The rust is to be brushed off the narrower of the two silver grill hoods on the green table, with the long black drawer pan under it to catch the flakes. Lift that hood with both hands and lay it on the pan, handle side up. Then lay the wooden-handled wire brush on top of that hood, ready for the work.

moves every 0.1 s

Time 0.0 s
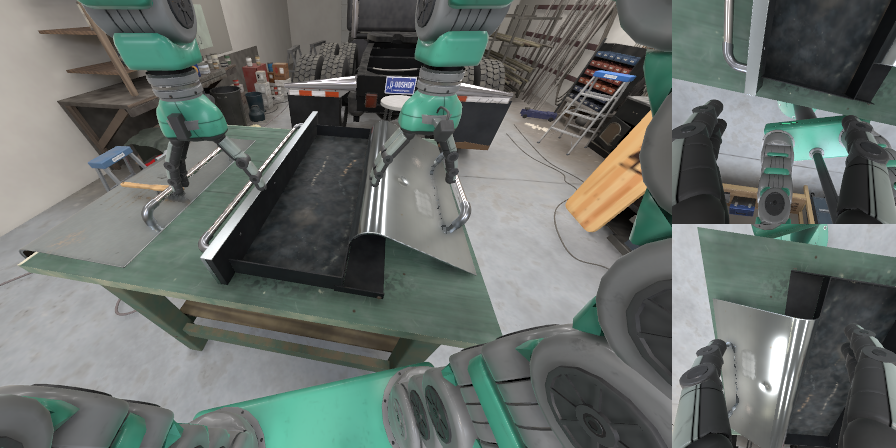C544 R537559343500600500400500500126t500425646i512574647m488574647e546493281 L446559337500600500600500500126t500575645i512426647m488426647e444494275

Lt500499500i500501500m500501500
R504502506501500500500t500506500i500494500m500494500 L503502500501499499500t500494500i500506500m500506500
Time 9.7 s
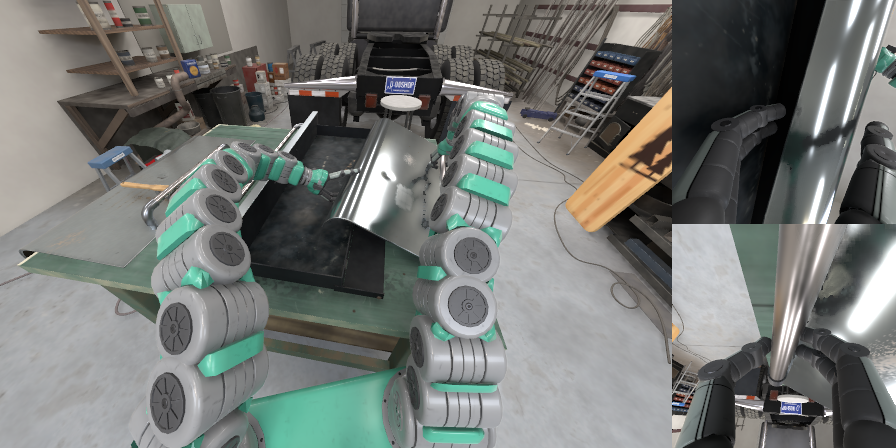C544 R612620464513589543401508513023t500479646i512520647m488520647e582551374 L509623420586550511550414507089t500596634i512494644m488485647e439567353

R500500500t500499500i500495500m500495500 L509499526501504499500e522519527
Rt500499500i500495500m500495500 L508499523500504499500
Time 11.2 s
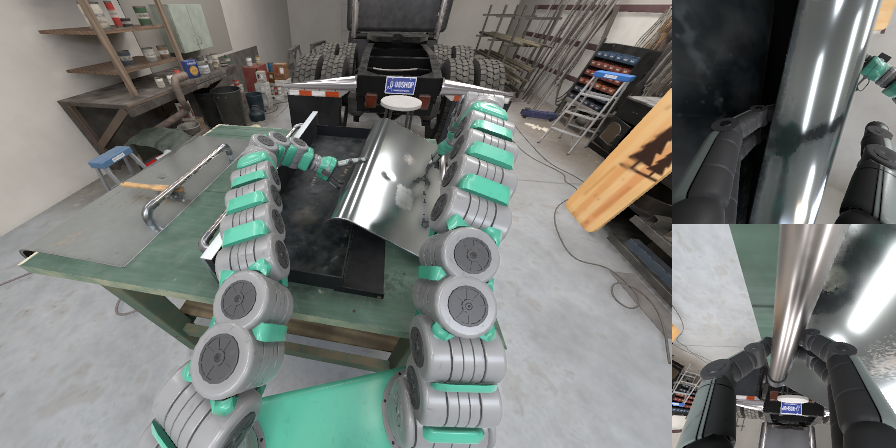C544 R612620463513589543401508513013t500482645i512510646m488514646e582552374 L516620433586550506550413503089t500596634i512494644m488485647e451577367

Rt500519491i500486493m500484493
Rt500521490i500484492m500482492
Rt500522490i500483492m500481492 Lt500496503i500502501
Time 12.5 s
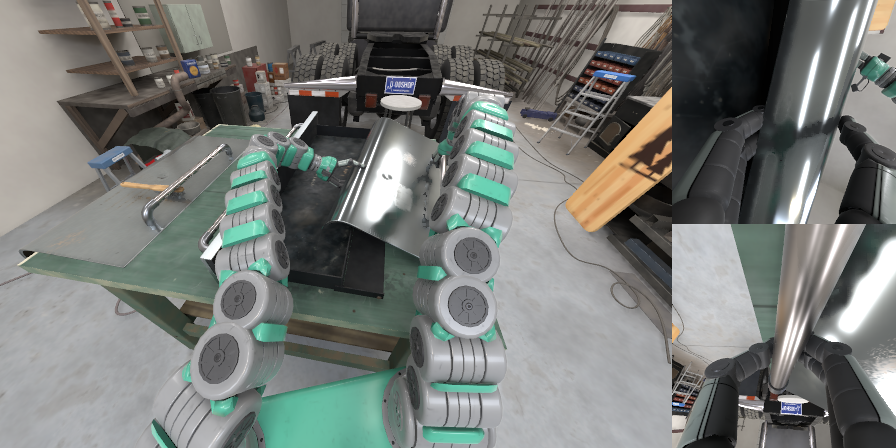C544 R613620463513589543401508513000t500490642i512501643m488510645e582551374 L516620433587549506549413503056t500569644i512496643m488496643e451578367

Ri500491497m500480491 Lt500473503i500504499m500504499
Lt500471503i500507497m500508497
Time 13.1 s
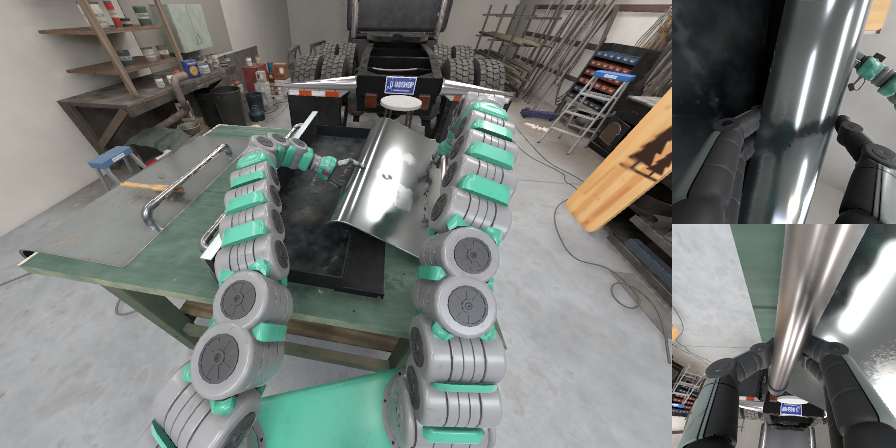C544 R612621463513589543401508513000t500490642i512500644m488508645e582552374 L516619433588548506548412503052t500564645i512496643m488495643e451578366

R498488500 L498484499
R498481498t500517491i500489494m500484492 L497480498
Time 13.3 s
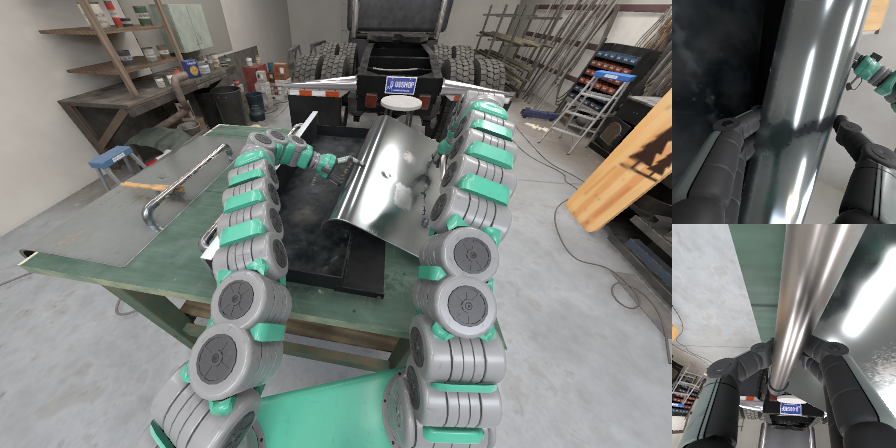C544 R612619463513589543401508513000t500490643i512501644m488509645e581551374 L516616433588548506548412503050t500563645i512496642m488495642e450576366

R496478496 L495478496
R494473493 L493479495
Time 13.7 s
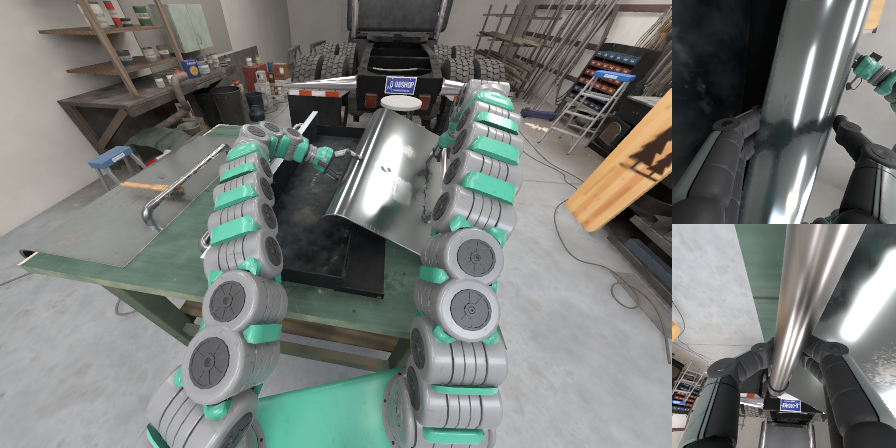C544 R610611461513589544401508513000t500491643i512501644m488509645e580546371 L513609431588547506547412502050t500562645i512496642m488495642e448571364

Le503495498
R499495498
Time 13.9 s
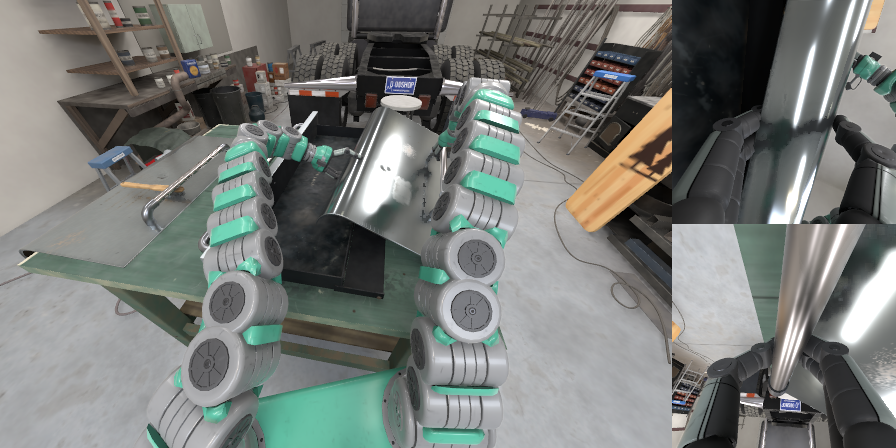C544 R609611461513589544401508513000t500491643i512501644m488509645e579545371 L513609431588547506547412502050t500562645i512496642m488495642e447570364

hold
hold
hold
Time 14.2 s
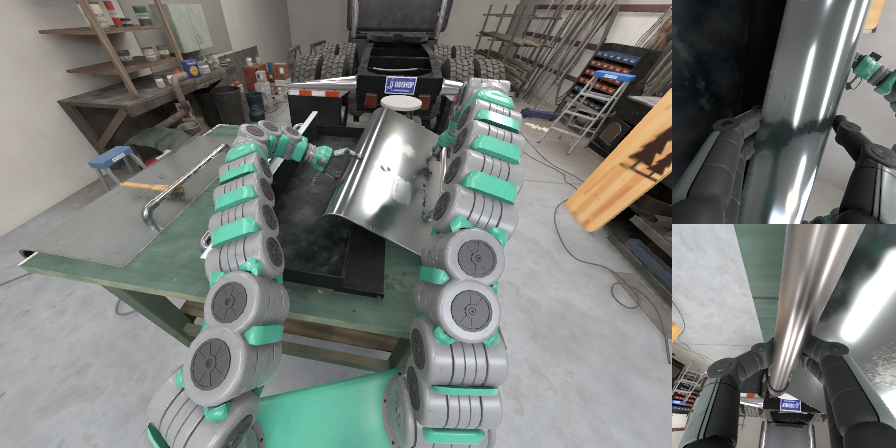C544 R609611461513589543401508513000t500491643i512501644m488509645e580545371 L513609431588547506547412502050t500562645i512496642m488495642e448571364

hold
R500496499
hold
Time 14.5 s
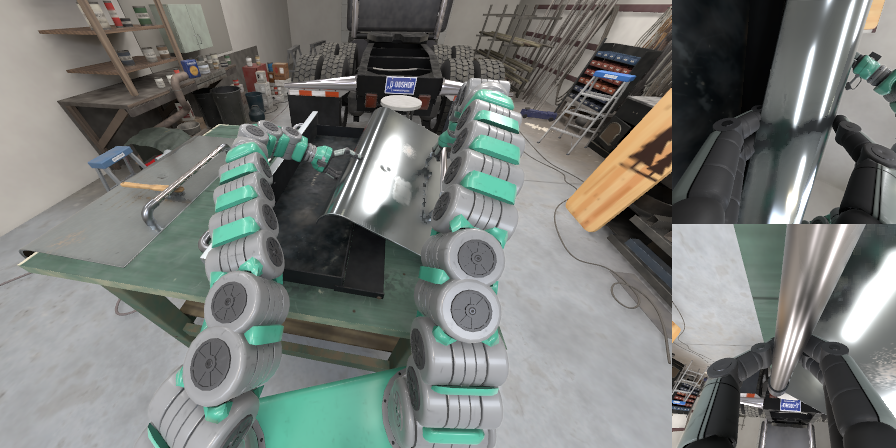C544 R609611461513589543401508513000t500491643i512501644m488509645e580545371 L513609431588547506547412502049t500562645i512496642m488495642e448571364

hold
L499498499499499504500
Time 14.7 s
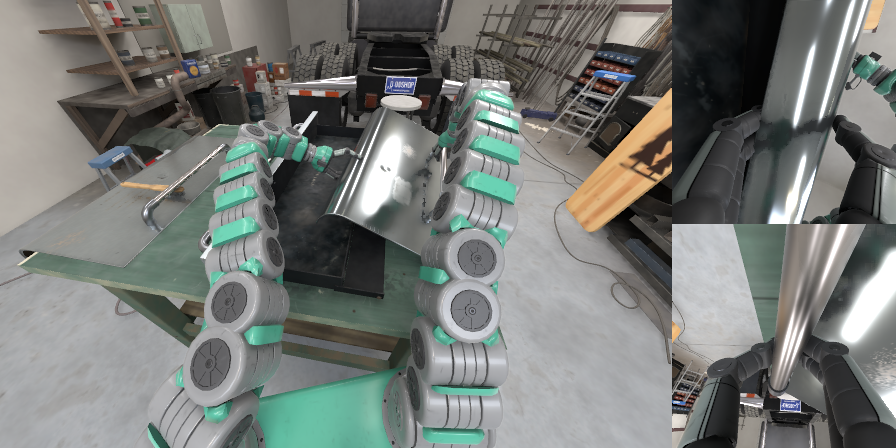C544 R609611461513589543401508513000t500491643i512501644m488509645e580546371 L513609431588547506547412502050t500562645i512496642m488495642e448571364

hold
R498494498 L497497499499499505500
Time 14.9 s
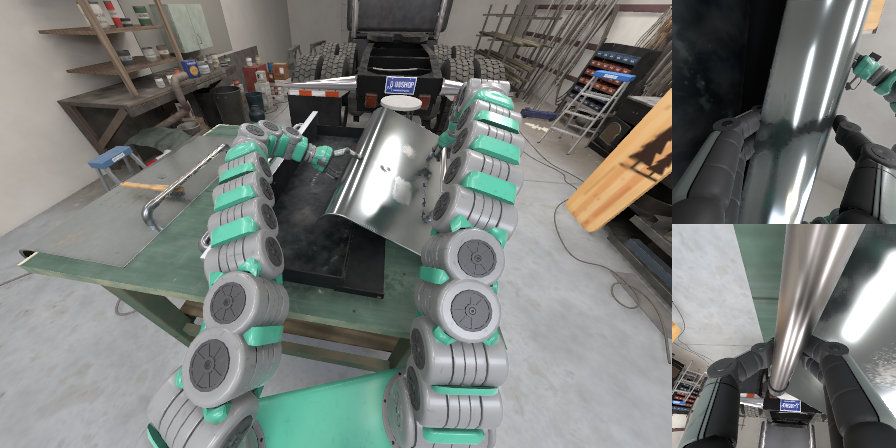C544 R609611461513589543401508513000t500491643i512501644m488509645e580546371 L513609430588548506547412503050t500562645i512496642m488495642e448571363

R490491496500499500500 L490493495
R481488494499498500500 L482488490498498505500
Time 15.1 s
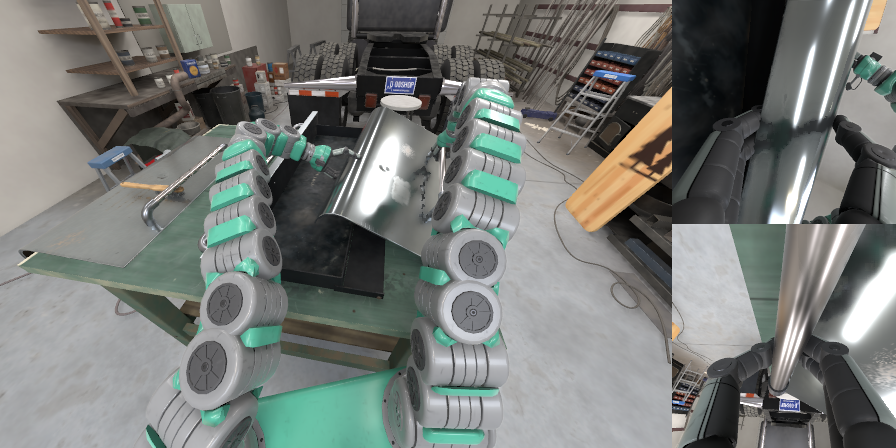C544 R607611460513589544401508512000t500491643i512501644m488509645e579545370 L511607429587548506548412503050t500562645i512496642m488495642e447569363

R472485492499497501500 L474484484498497506500
R467483491499497502500 L470480481498496506500
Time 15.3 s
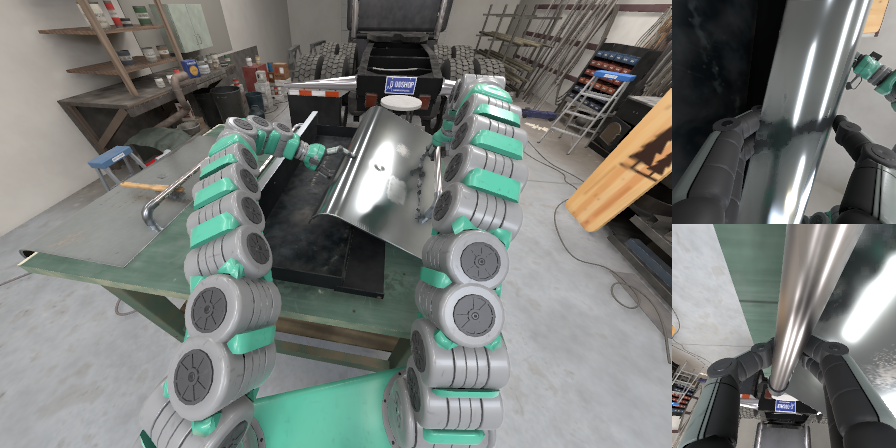C544 R600609459511590543401507510000t500491643i512501644m488509645e576542369 L505604426587549508549413504050t500562645i512496642m488495642e442564359

R463479490500497502500 L466478480498496506500t500481500i500506499m500508498
R460481490499496502500 L463477480498496506500t500475500i500508498m500510498
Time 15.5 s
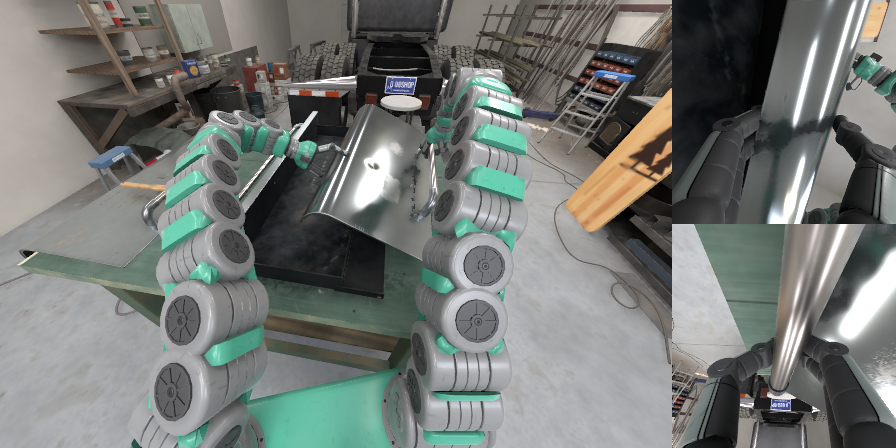C544 R592605457509590543400506508000t500491643i512500643m488509645e573538366 L498600421586550510550414506051t500562644i512494643m488493644e436557353

R457483490499496502500 L461478480498496507500t500471500i500511497
R456483492499497502500 L460479482498497506500t500471500i500513495m500512496
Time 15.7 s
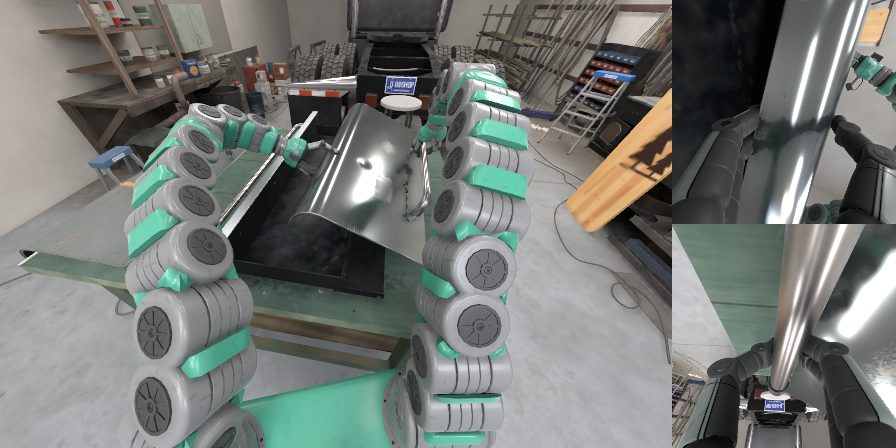C544 R583603455507590543400505505000t500491643i512501643m488509645e569535364 L490596417584552512552415508052t500560644i512492645m488490646e429551348

R455484495499497502500 L458481487498497505500i500515492m500515493
R455487497499497502500 L457486491498497505500i500516492
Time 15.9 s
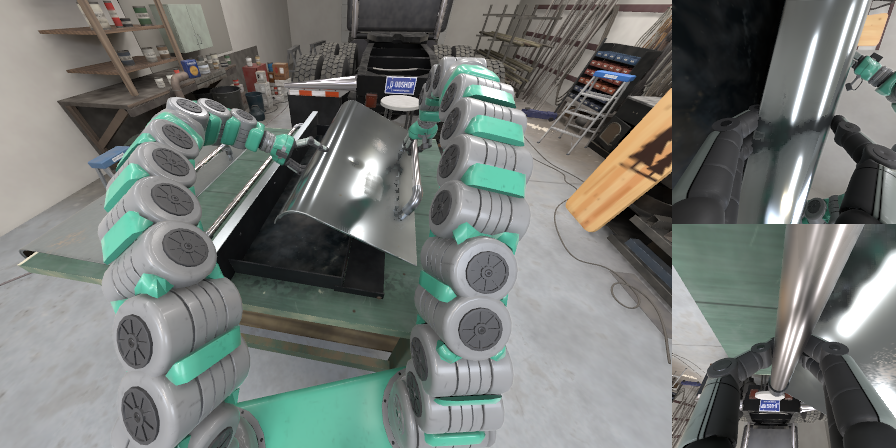C544 R574601455504590542400503503000t500491643i512501644m488509645e564532362 L481593415584553514552415510052t500560644i512492645m488490645e422547343

R454490500 L456489495498498505500
R454492502500499501500 L455491499498499505500
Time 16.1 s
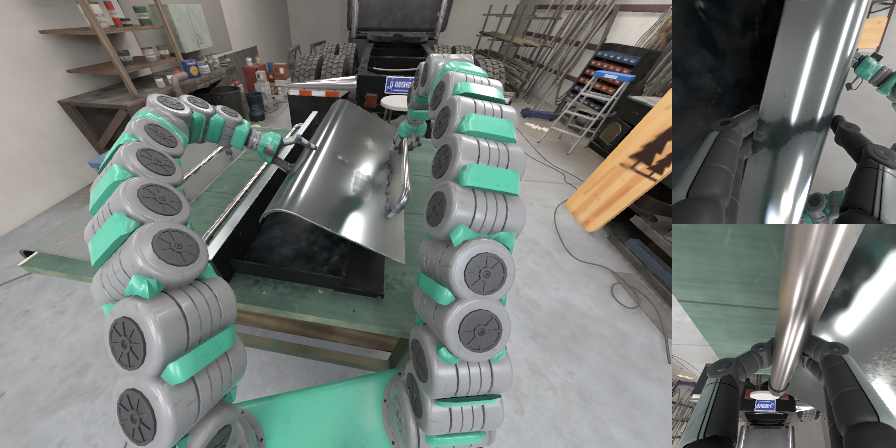C544 R564600455504590542400503502000t500491643i512501643m488509645e558531362 L472591414583554514553416510051t500560644i512493644m488490645e417546341

R454495504 L454494503499499505500
R454495506500499501500 L454496506e482503509
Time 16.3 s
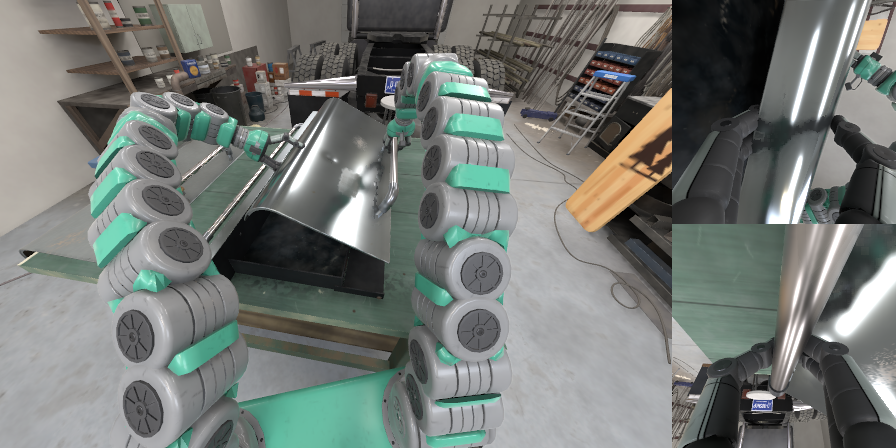C544 R554600456503590543400503502000t500491643i512501643m488509645e552531363 L462590415583554515553416510051t500560644i512493644m488491645e413547342

R454497508 L453499508e477501513
R454497508500500501500 L453499509498500505500e474501514
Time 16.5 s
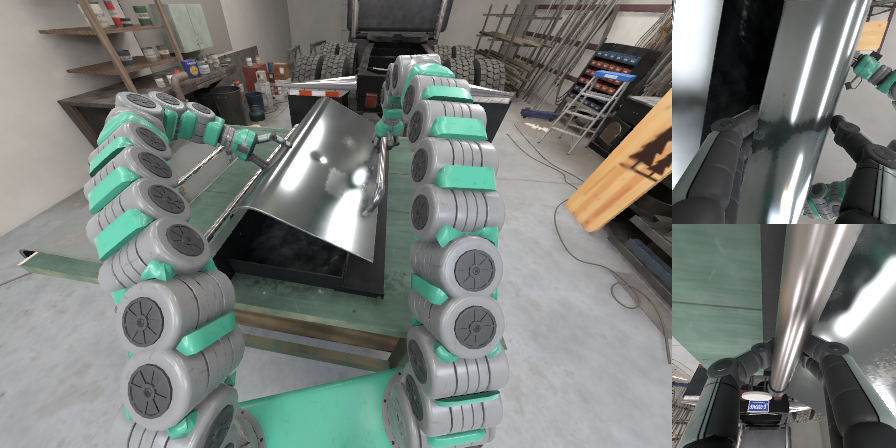C544 R544601458502591542400502501000t500491643i512501644m488509645e546532365 L453590416583555515554416510051t500559644i512493644m488491645e408549344

R455495508500500501500 L453498510e473503514
R455496508 L454499509e471508513
